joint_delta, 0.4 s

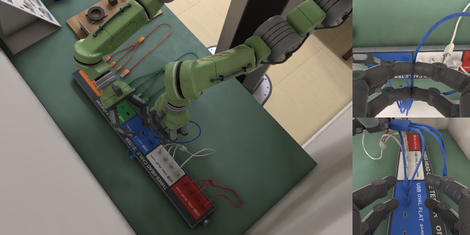R joints 9 13 38 30 95 -98 23, 617 -51 82, 21 88 -43, 97 -23 0, 36, tips 18 -26 147, 18 26 146, -18 26 147, -18 -26 147. L joints -19 10 53 49 133 130 45, 584 26 139, 14 -4 -99, 28 96 0, 0, tips 18 8 131, 18 -5 131, -18 -7 132, -18 7 132. Torso joints 732. Base. Camera 829 185 980, -32 -17 -93, -61 79 6

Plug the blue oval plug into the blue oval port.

R498441515528520566511467t500521493i500472489m500471489r500529488 L500499500500500500500500t500493495i500511493m500511493r500489493 B500500500
